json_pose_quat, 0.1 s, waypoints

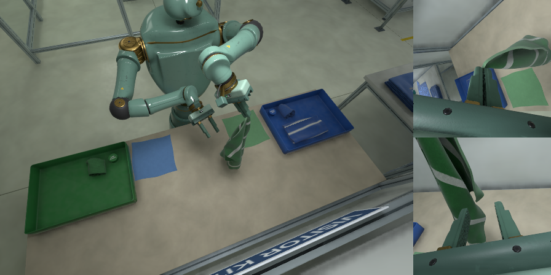R 511 1 345, 90 27 -35, 29 -96 0, 40. L 582 85 561, 47 47 -75, -53 -53 -66, 2. Base. Camera 879 -190 1094, -42 19 -89, 33 94 4
{"right": {"position": [0.511, 0.001, 0.345], "rotation": [0.083, -0.811, -0.121, -0.566], "gripper": 0.040}, "left": {"position": [0.582, 0.085, 0.561], "rotation": [0.325, -0.865, 0.359, -0.134], "gripper": 0.002}, "base": [0.000, 0.000, 0.000]}

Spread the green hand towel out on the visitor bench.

{"left": {"position": [0.582, 0.085, 0.560], "rotation": [0.324, -0.865, 0.359, -0.136], "gripper": 0.000}}
